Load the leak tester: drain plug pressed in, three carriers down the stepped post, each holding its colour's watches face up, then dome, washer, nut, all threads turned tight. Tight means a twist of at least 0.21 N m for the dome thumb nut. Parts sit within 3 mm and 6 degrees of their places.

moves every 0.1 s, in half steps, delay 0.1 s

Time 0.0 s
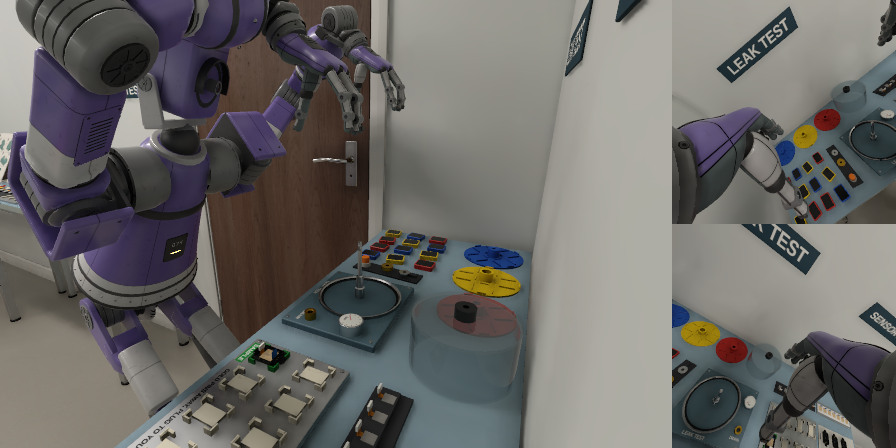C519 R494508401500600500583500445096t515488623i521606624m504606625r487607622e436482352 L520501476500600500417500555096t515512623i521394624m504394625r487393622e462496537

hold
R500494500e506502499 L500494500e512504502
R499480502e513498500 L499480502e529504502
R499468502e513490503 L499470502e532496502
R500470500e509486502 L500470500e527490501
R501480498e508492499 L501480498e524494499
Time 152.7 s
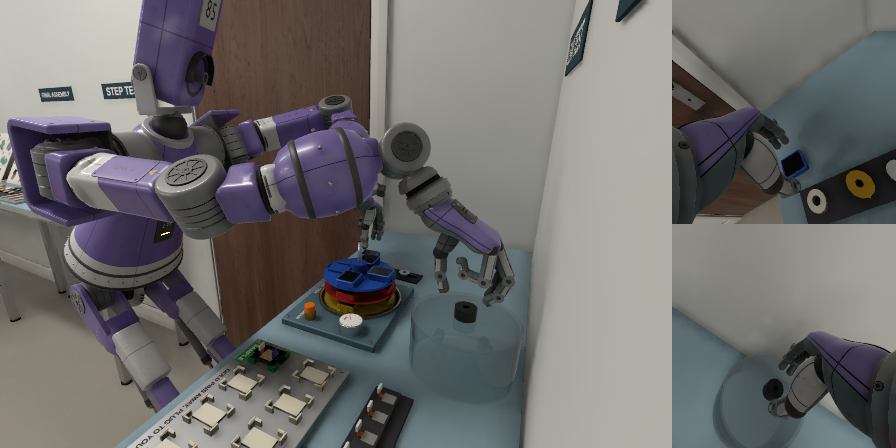C519 R546565367500600500588500453047t515515624i524578625m506578625r490540566e450531373 L519586473500600500453500412055t515488625i524418625m506418625r490460566e497510518

L501506506
L500500500
hold
hold
L500516500500502500500t500498500i500502500m500502500
L500532500t500495500i500505500m500505500
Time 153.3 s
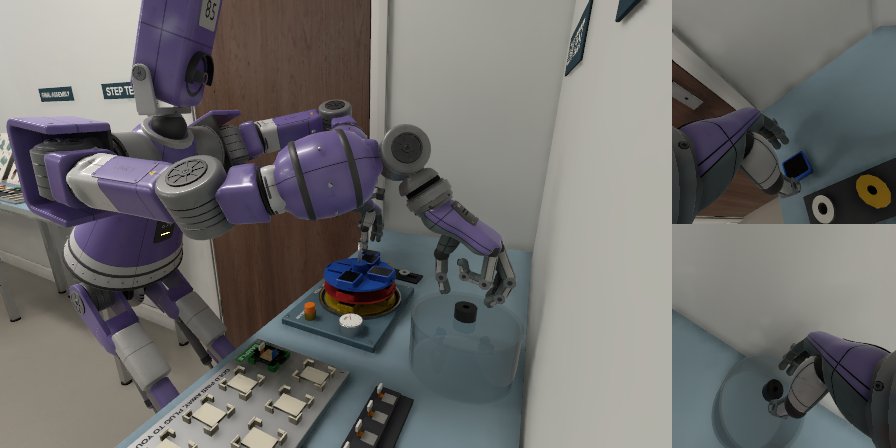C519 R546565366500600500588500453047t515515624i524578625m506578625r490540566e450531373 L519588474500600500453500412055t515488625i524419625m506418625r490460566e497511518

L500536500i500505500m500505500
L500530500t500496500i500505500m500505500
L500518500t500496500i500505500m500505500
Lt500496500i500505500m500505500
Lt500496500i500505500m500505500
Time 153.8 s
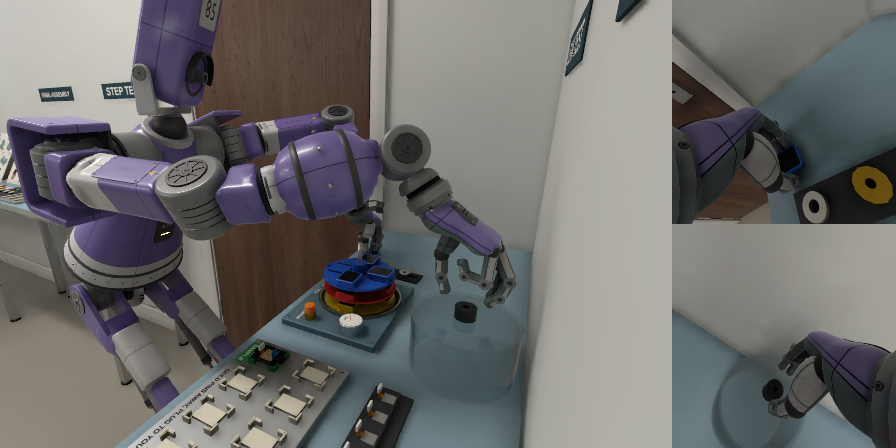C519 R546565366500600500588500453047t515515624i524578625m506578625r490540566e450531372 L519595473500600500453500412039t515481625i524427625m506427625r490460566e498514517

Lt500495500i500505500m500505500
Lt500495500i500505500m500505500
Lt500497499i500501499m500501499
L498492499498502499500t501491498i499503499m500503499r500500498
L497478495498508499500t501486497i499506499m500505498r500500497
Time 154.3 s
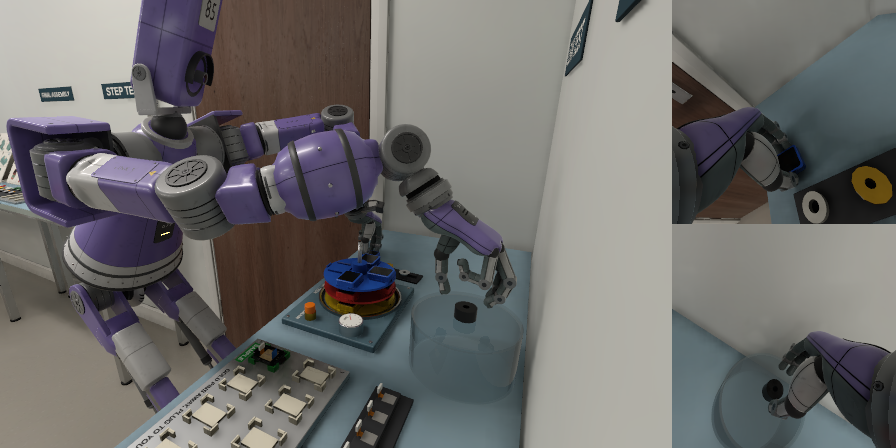C519 R546565366500600500588500453047t515515624i524578625m506578625r490540566e450531372 L519594473500600500452500412035t515479624i524430625m506430625r490460566e498514517

L494452485500524500500t501485497i499507499m500507498r500500497
L492428475502542501500t501485497i499508498m499508498r500500497e486460514
L487420469500554500500i499508498r500500497e483466522
L485424465500560500500r500500497e483484530
L486444463500562500500r500500497
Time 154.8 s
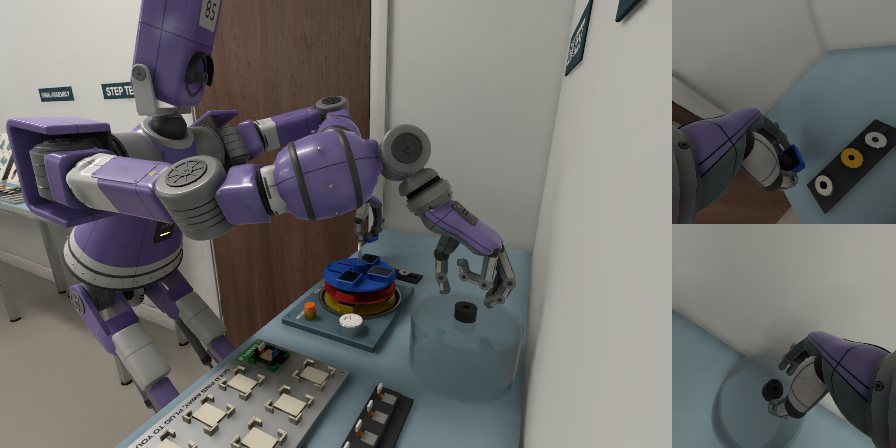C519 R546565366500600500588500453047t515515624i524578625m506578625r490540566e450531372 L516576466500600500421500438033t515479624i524430625m506430625r490459560e494507523

L486468463500562500500
L486486460500564500500r500499497e493518525
L486496463500564500500e492520527
L487502464499562502500
L484500462499564502500r500499499
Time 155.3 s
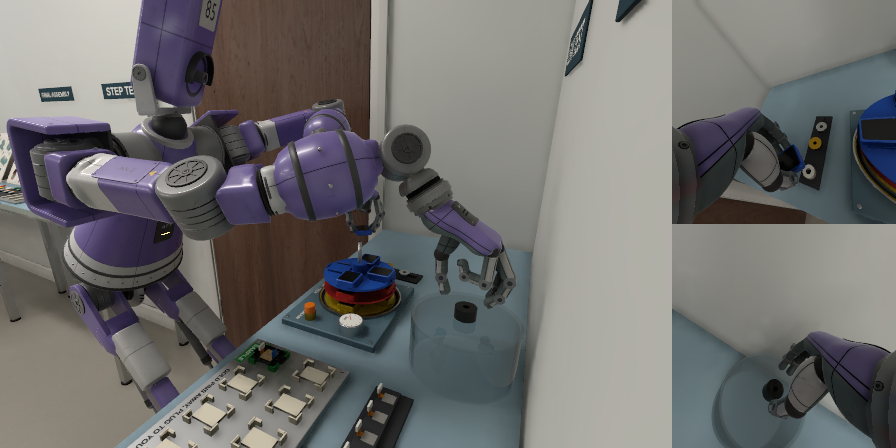C519 R546566366500600500588500453047t515515624i524578625m506578625r490540566e450531372 L513572456500600500400500494033t515479624i524430625m506430625r490459557e492509529

L484500462500564500500
L486502463500564500500e489506520
L486502463499562502500e491506518
L486500463499562502500e492504517
L486500463500562500500
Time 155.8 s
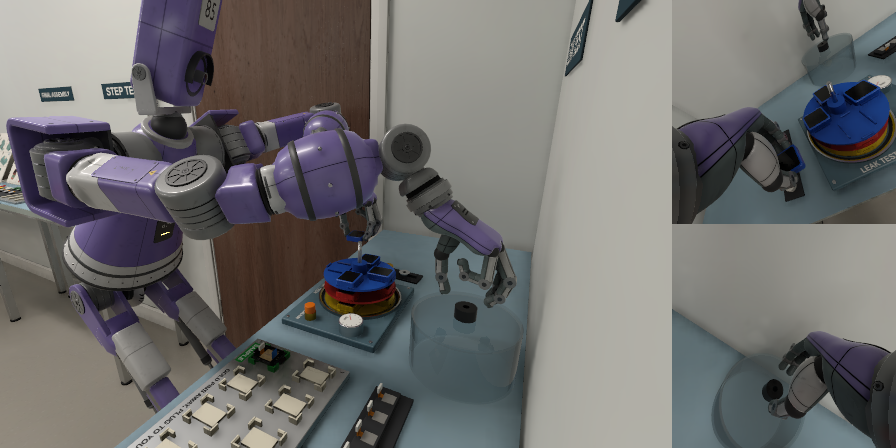C519 R546565366500600500588500453047t515515624i524578625m506578625r490540566e450531372 L509572446500600501414500552033t515479624i524430625m506430625r490458556e490511533

L486500463498564499500
L486500463499564502500
L486500463499562502500
L486500463500562500500e509490482
L487500462500564500500
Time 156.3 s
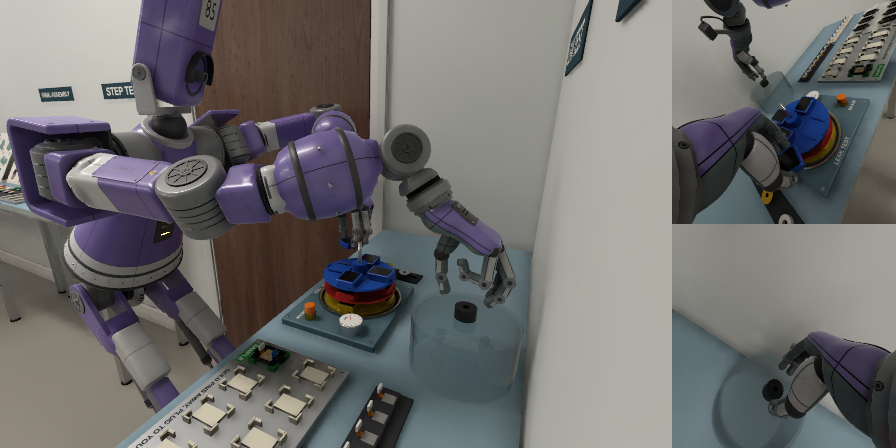C519 R546565366500600500588500453047t515515624i524578625m506578625r490540566e450531373 L505572435500600501459499591033t515479624i524430625m506430625r490458556e491511531

L487500462500564500500
L486500463499564502500
L486500463499564502500
L486500463498564499500
L486502466498560499500e522510446
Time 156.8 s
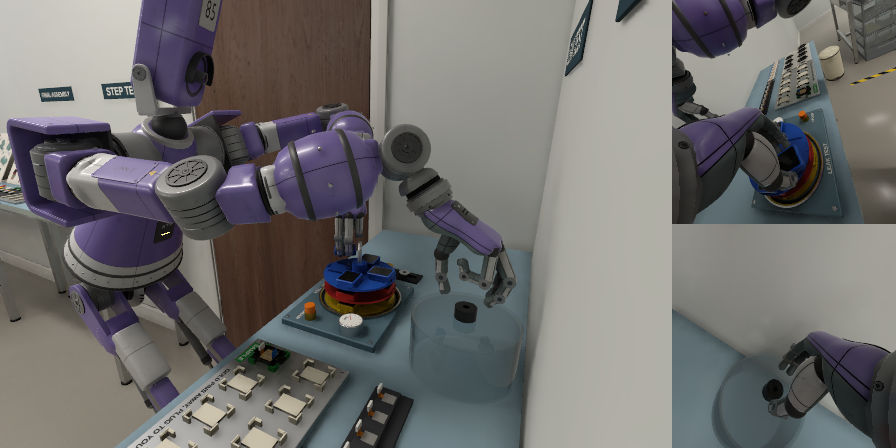C519 R546565366500600500588500453047t515515624i524578625m506578625r490540566e450531372 L501572425500600500519500598033t515479624i524430625m506430625r490458556e497513520

L487502469500554500500e520512449
L490506477500540500500e515514458
L494514488500522500500
L498510496
L500504500500502500500t500485497r500499500
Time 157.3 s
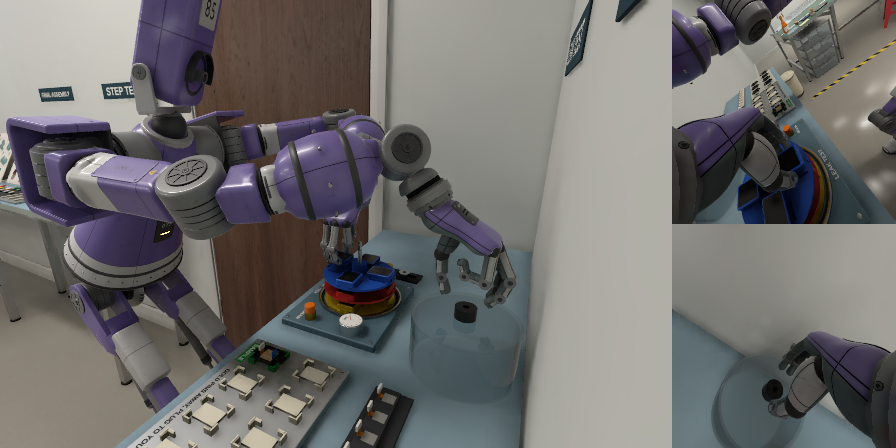C519 R546565366500600500588500453047t515515624i524578625m506578625r490540566e450531373 L499574419500600500548500588033t515479624i524430625m506430625r490458556e500516511

hold
hold
hold
L498506499
L498510499500502497500
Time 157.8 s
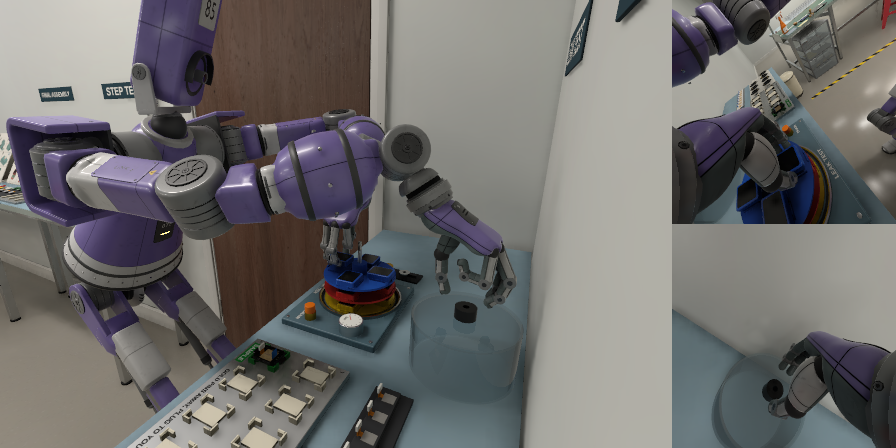C519 R546565366500600500588500453047t515515624i524578625m506578625r490540566e450531373 L499574419500600500548500588033t514479624i524430625m506430625r490457556e500516511

L497512500
L497512500
L500510500
L501506498500498500500
hold
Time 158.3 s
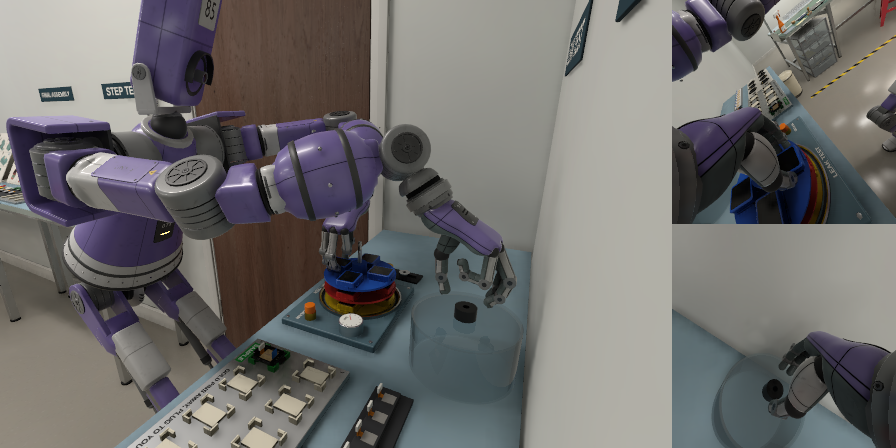C519 R546565366500600500588500453047t515515624i524578625m506578625r490540566e450531373 L498577419501600500548500588033t514479624i524430625m506430625r490457556e501517511

hold
hold
hold
hold
hold
